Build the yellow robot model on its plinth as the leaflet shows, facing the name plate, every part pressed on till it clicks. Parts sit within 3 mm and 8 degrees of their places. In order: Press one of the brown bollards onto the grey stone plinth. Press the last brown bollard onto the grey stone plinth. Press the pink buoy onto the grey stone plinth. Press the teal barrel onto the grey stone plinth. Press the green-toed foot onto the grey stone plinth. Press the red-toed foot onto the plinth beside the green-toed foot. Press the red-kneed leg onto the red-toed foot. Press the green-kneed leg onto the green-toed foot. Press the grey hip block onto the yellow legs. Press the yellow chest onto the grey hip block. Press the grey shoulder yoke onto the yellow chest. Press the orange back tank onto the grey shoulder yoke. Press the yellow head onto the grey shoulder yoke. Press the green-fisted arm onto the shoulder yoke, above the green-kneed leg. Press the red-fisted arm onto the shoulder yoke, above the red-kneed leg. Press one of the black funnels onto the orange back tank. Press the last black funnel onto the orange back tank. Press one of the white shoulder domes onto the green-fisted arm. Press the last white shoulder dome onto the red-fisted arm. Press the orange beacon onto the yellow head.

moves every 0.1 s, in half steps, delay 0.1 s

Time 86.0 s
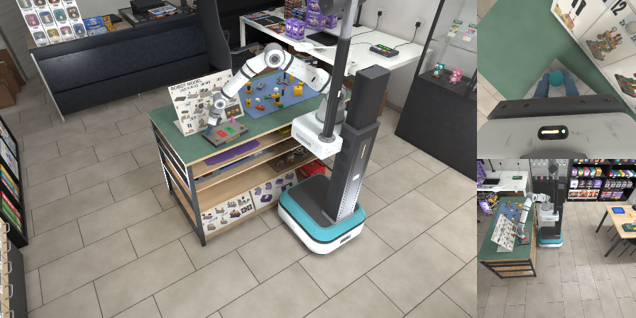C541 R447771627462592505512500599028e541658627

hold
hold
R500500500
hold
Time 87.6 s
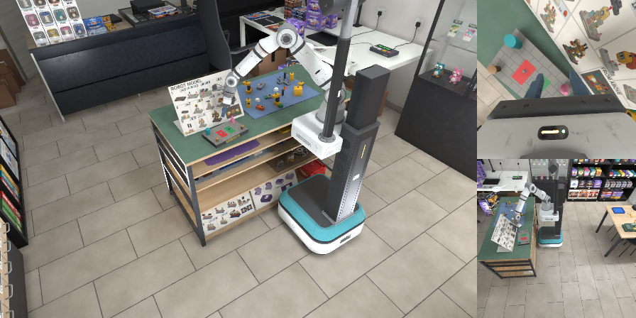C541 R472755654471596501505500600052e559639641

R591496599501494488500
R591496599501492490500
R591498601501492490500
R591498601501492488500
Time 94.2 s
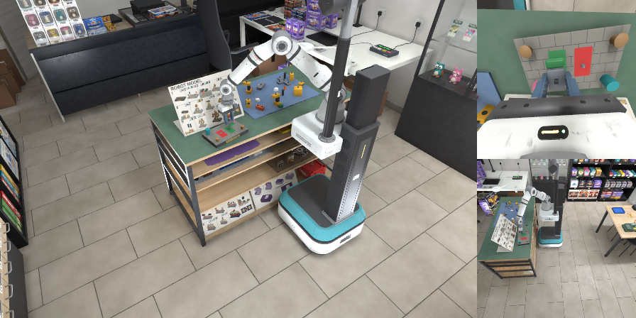C541 R479764637500600500421500439033e551646634

hold
hold
hold
hold
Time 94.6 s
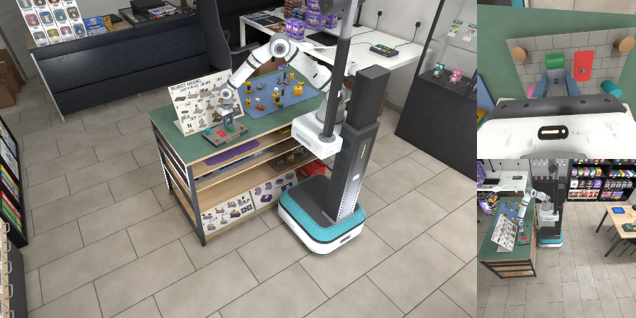C541 R478768637499600500422500438033e549649633

R500510500500502500500
R502518500
R502522500
R500518502
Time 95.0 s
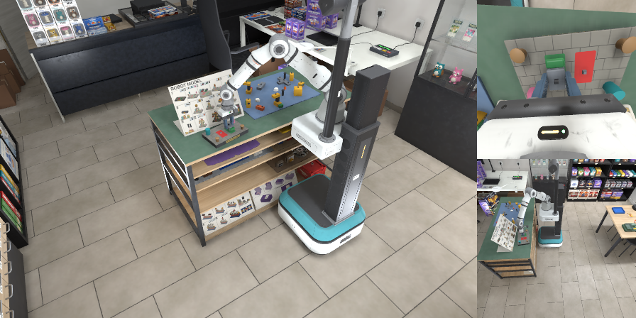C541 R479771637499600500421500439033e548649633

R500518500
R500522500
R500522500
R500526500
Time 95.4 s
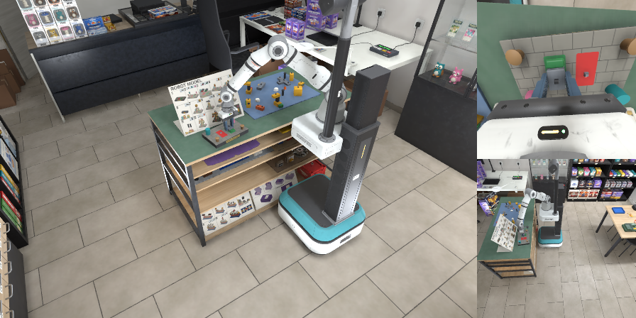C541 R478773637499600500421499439033e546651634

R500528500
R500526500
R500516500
R500506500
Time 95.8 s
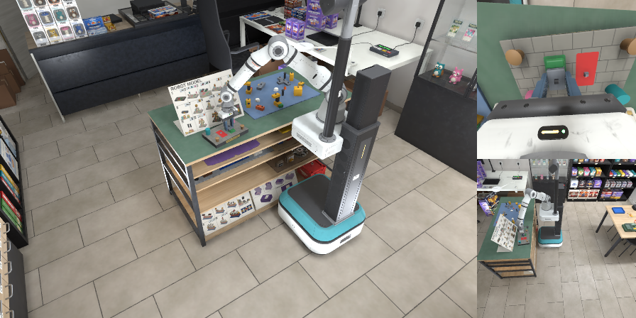C541 R478773637499600500421499439033e546652634

R500504500
hold
hold
R500500500
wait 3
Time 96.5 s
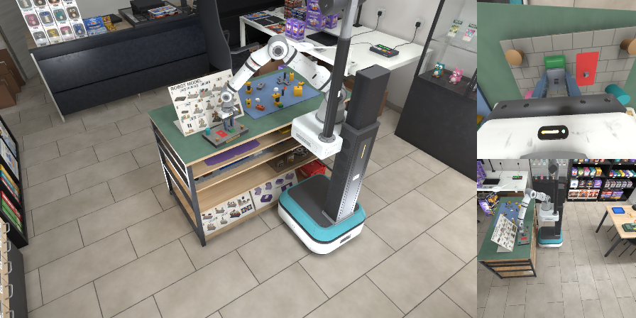C541 R478773637499600500421499439033e546651634

R500500500500500500519
hold
hold
hold
hold
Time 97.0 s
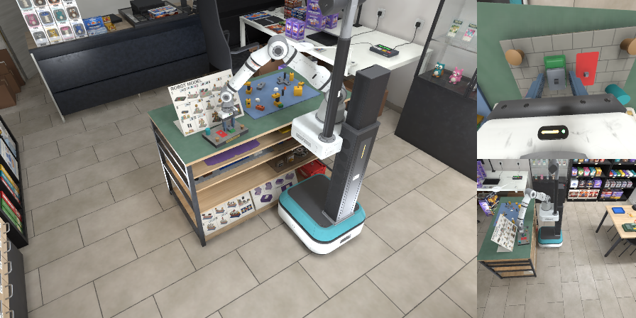C541 R478773637499600500421499439052e546651634

hold
R500490500
R500468500
R505442512500502500500
R516424541500508500500
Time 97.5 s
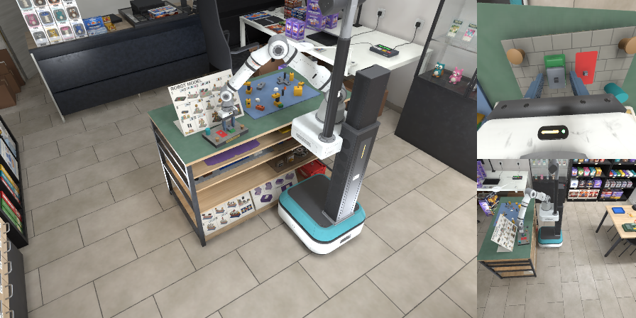C541 R478771637499600500421499439052e547650634

R526420574500514500500
R535426594500516500500
R541436602500518498500
R546444605500520498500
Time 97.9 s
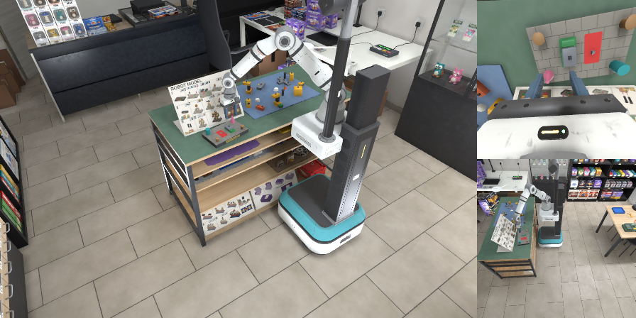C541 R483756649499600500417499445052e557641639

R550448605500520500500
R555450603500522500500
R561454601500522500500
R565458600500524498500
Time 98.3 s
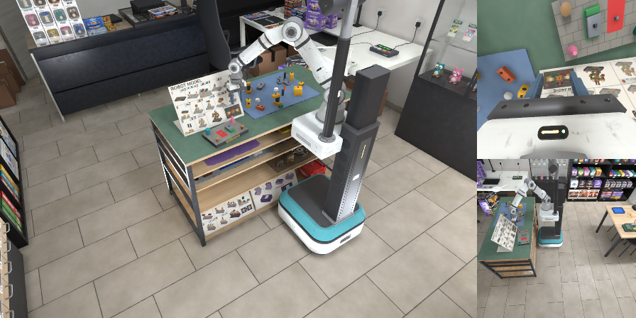C541 R493745670499600500410499457052e567634648

R571464598500524498500
R575468596502526498500
R575476596502526500500
R563488602502528500500
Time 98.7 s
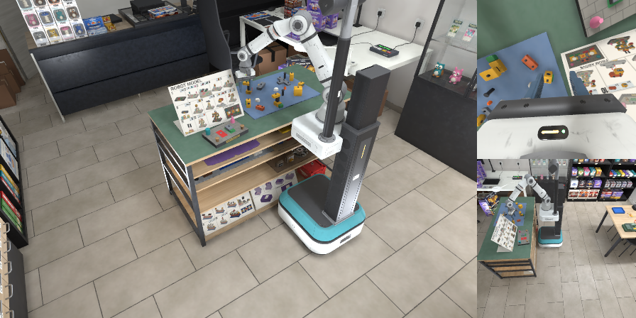C541 R508737690499600499404499473052e577629654

R538504610500528498500
R498518616500524498500
R462526614500518498500
R438530611502512500500
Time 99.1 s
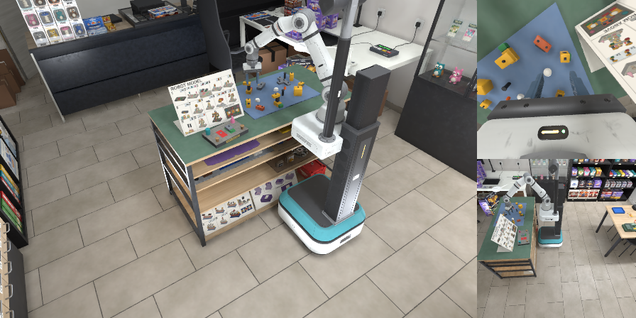C541 R516737711499600499400499491052e580631664

R428532606502508500500
R422536602502508500500
R421538598500506500500
R419544596502506502500
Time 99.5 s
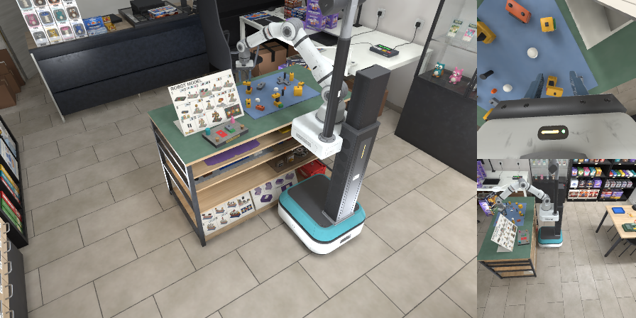C541 R503743733500600500400500499052e568647678

R423548590502504502500
R434556575
R447558557500502500500
R464554536
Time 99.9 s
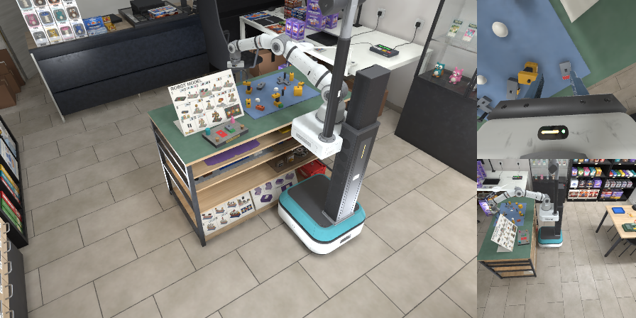C541 R489752751500600500400500502052e557673691

R479544519
R492524506502500502500
hold
hold
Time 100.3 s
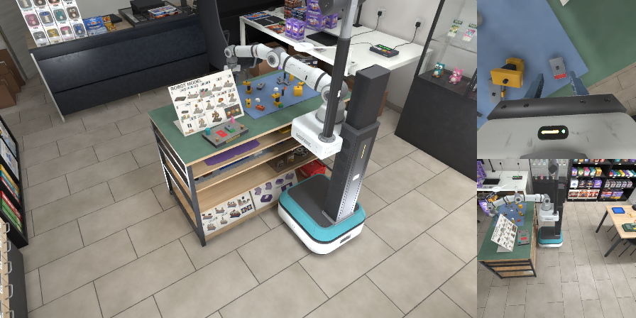C541 R484761756500600500400500503052e553690695

hold
hold
R498516500500488500500
R498534500500478500500
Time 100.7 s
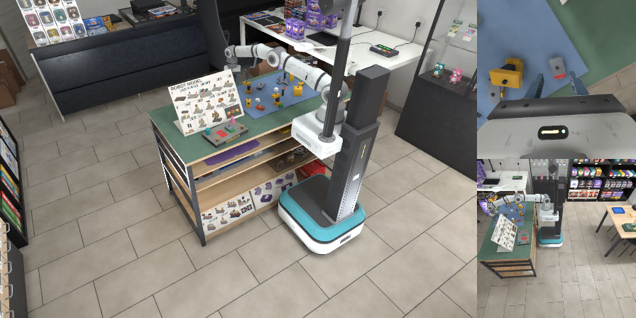C541 R484761756499600500400499503052e553689695

R496558500500474500500
R496564500500478500500
R498560500
R500546500502496500500
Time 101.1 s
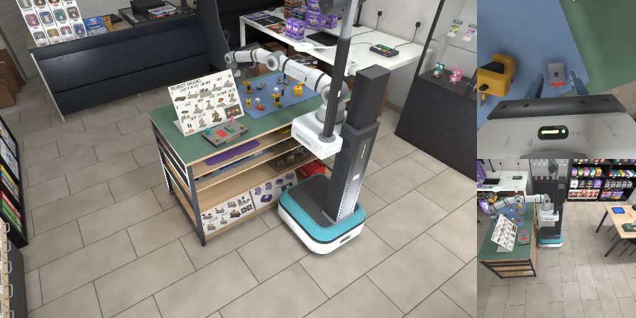C541 R483774756500600500401500486052e552697696

R500526500
R500508498
hold
hold
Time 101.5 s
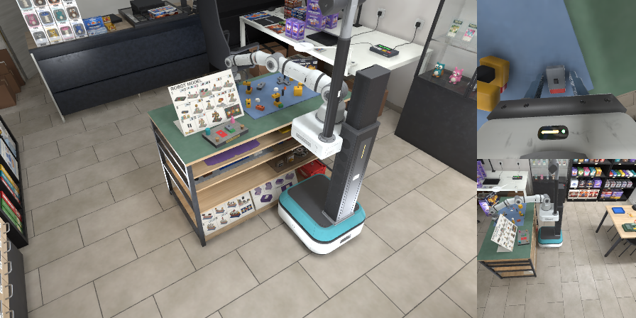C541 R483777756500600501401500486052e551698696

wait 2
R500498500500500500460
R500498500500500500460
R500500500500500500460
R500500500500500500460
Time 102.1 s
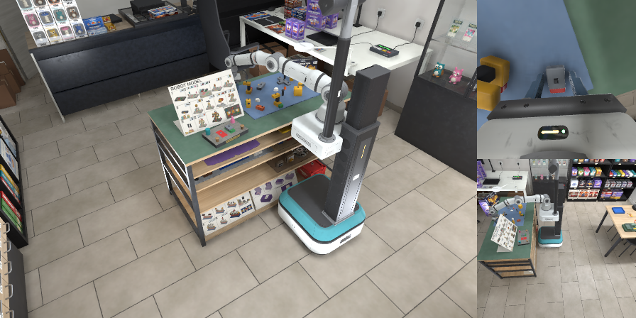C541 R483777756500600501401500486046e551698696

R500500500500500500463
hold
R502484498
R502456498
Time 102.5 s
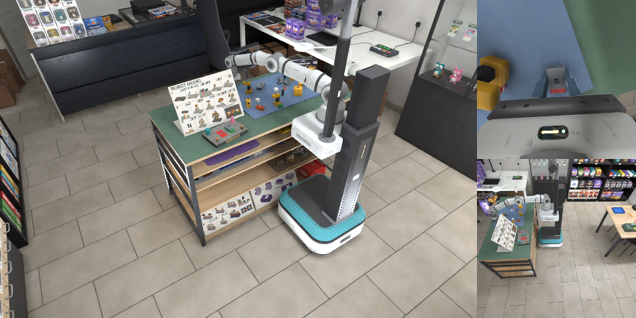C541 R483777756500600501401500486034e551698696

R502420496500506502500
R507396488498514500500
R511382477498526500500
R516384463500538500500
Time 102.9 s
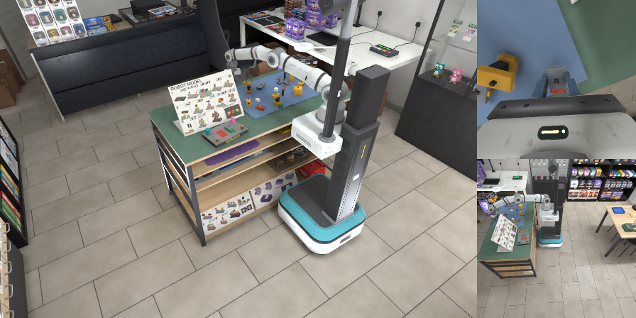C541 R484761755499600500400499492033e554684693

R521390451500548500500
R525400443500556498500
R527410437498560498500
R532420432498562500500
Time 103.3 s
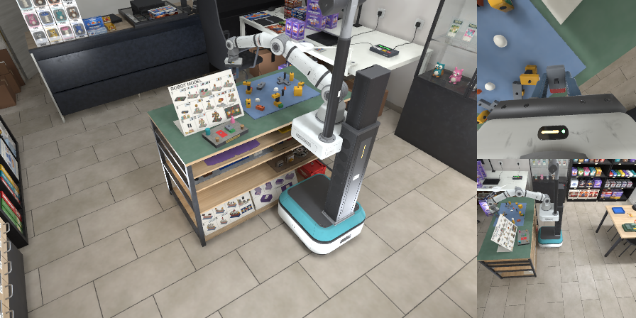C541 R488742746499600501402499521033e558666687

R534426426498564500500
R536430422500564500500
R538436420500564498500
R541440416498562498500
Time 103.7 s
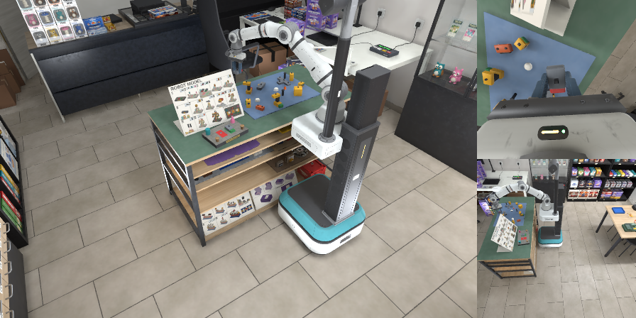C541 R494727732499600501421499561033e566647676

R543444412498562500500
R543446410498560500500
R543450406498560498500
R543454404498560498500
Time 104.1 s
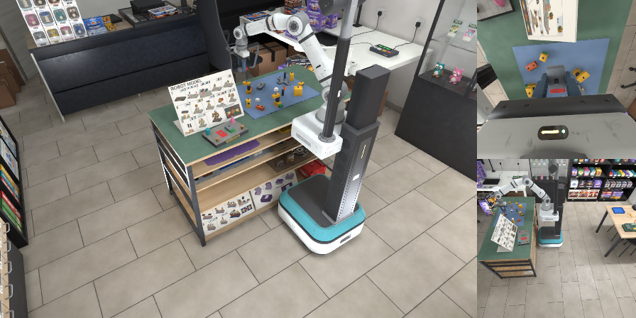C541 R502716715499600501453499588033e576633663

R543460402500558498500
R543462400500558500500
R538466398498558500500
R532472394498560500500
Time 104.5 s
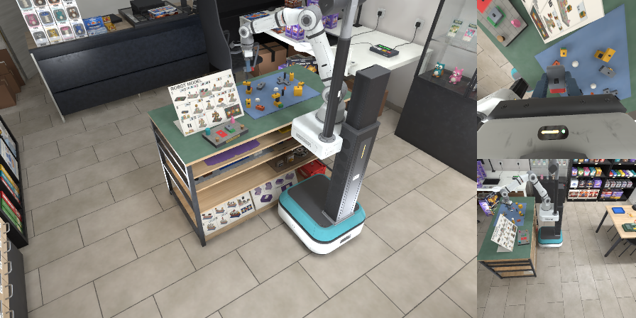C541 R512707692499600501498499600033e591621648

R518480391498560498500
R500490390498560498500
R474506392498556500500
R447522399498550500500
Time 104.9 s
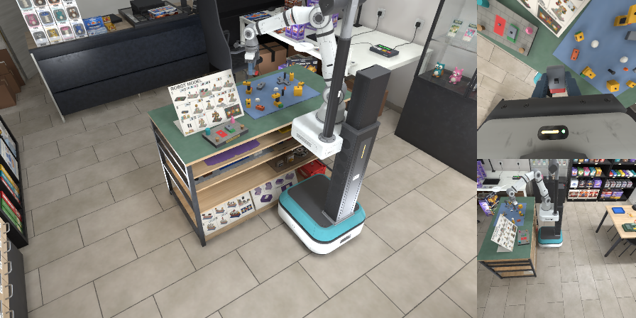C541 R514703673500600500533500594033e597618641

R429536406498544500500
R415546413500536500500
R408556421500530500500
R406564425500526502500
